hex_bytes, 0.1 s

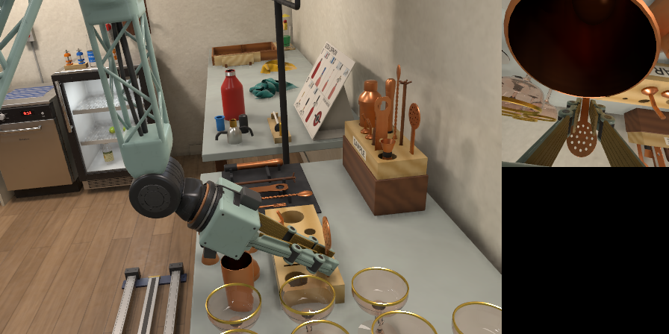R 92 530 694, 82 57 6, -7 -1 100, 21. Camera 613, -4 43 90, 100 8 0

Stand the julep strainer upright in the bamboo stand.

804801802800800800BA9
